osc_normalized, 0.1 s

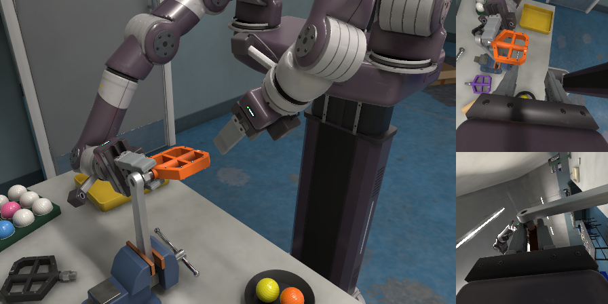R 528 18 252, -2 96 29, -21 28 -94, 24. L 413 105 314, 0 -64 -77, -100 0 0, 55. Base. Camera 816 495 614, -60 -62 -51, -72 69 1

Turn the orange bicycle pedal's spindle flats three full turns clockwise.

[0.000, 0.000, 0.000, 0.000, 0.000, 0.000, 0.18, 0.000, 0.002, 0.000, 0.000, 0.000, 0.000, -0.18, 0.000, 0.000, 0.000]
